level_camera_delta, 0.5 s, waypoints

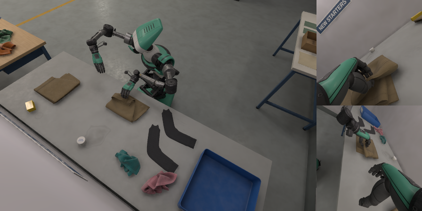R -451 1019 1095, 0 100 -1, 43 -1 -90, 83, tips 15 -2 124, 21 96 125, 4 96 125, -13 97 122, -27 93 108. L -241 1114 861, -26 87 -42, 45 50 74, 11, tips 16 -35 123, 21 -61 125, 4 -61 125, -12 -60 122, -28 -62 109. Base. Camera 1161, 4 82 57, 100 -5 0

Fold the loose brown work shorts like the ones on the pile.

R500500500500500500501t500500500i500501500m500500500r500500500l499504498 L500496499510500493518t500510501i500493501m500493501r500492500l500491500
